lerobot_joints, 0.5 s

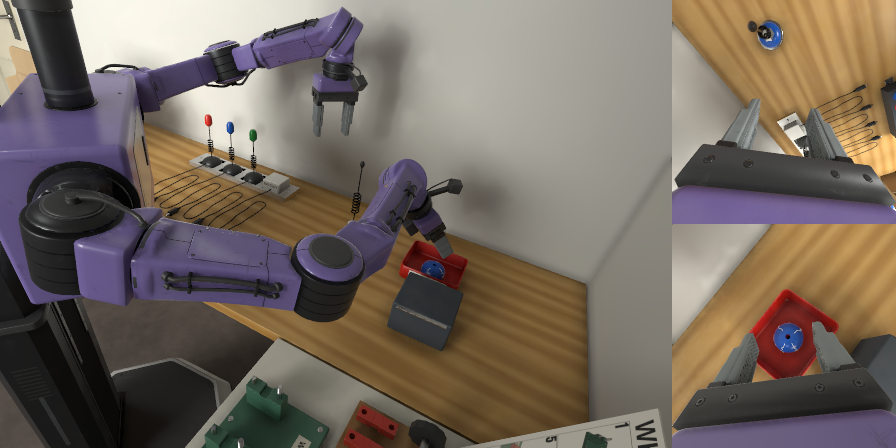R joints 81 24 95 72 29 78 35, 718 -113 106, 61 -2 -79, -4 -100 0, 70. L joints 99 32 106 85 -27 -144 -159, 530 137 283, 0 0 -100, -100 2 0, 60. Torso joints 667. Base. Camera 193 -675 627, 35 74 -57, 93 -35 11
{"right_j1.pos": 81.3, "right_j2.pos": 23.7, "right_j3.pos": 94.8, "right_j4.pos": 71.6, "right_j5.pos": 29.3, "right_j6.pos": 77.7, "right_j7.pos": 35.2, "right_grip.pos": 75, "left_j1.pos": 98.8, "left_j2.pos": 31.8, "left_j3.pos": 105.6, "left_j4.pos": 84.6, "left_j5.pos": -27.0, "left_j6.pos": -143.8, "left_j7.pos": -159.2, "left_grip.pos": 63, "t1.pos": 666.9, "forward.pos": 0.0, "left.pos": 0.0, "turn_left.pos": 0.0}

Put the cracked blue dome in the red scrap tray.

{"right_j1.pos": 83.7, "right_j2.pos": 26.8, "right_j3.pos": 94.6, "right_j4.pos": 78.5, "right_j5.pos": 28.9, "right_j6.pos": 82.4, "right_j7.pos": 35.8, "right_grip.pos": 75, "left_j1.pos": 98.9, "left_j2.pos": 31.8, "left_j3.pos": 105.6, "left_j4.pos": 84.6, "left_j5.pos": -27.0, "left_j6.pos": -143.8, "left_j7.pos": -159.2, "left_grip.pos": 63, "t1.pos": 666.8, "forward.pos": 0.4, "left.pos": 0.0, "turn_left.pos": 0.0}
